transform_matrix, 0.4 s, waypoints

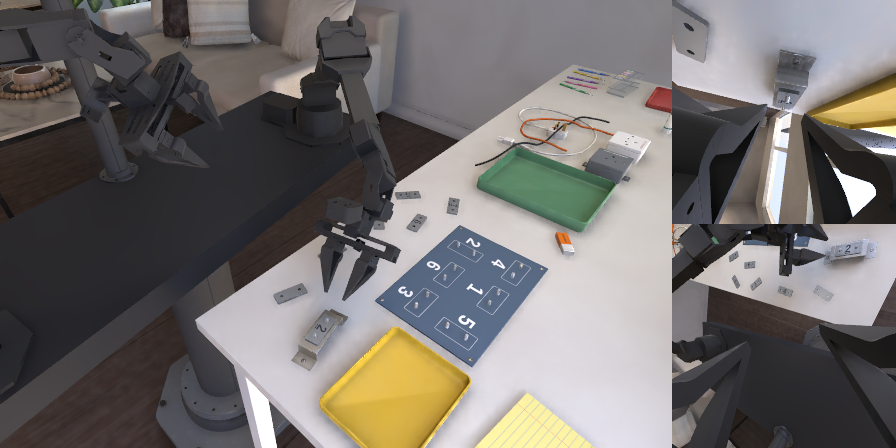R 264 -88 304, 23 50 -84, 36 -84 -40, 66. L 461 -39 68, 5 -74 -67, 100 2 6, 34. Camera 731 -447 613, -43 64 -63, 83 56 1
right matrix: 0.903 0.364 0.226 0.264 0.213 -0.840 0.499 -0.088 0.372 -0.403 -0.836 0.304; gripper: 0.066
left matrix: 0.031 0.998 0.049 0.461 0.667 0.016 -0.745 -0.039 -0.744 0.056 -0.666 0.068; gripper: 0.034

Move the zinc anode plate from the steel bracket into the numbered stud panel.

right matrix: 0.904 0.364 0.226 0.264 0.213 -0.840 0.499 -0.088 0.371 -0.403 -0.836 0.304
left matrix: -0.023 0.999 0.025 0.467 0.599 0.034 -0.800 -0.087 -0.800 -0.003 -0.599 0.040
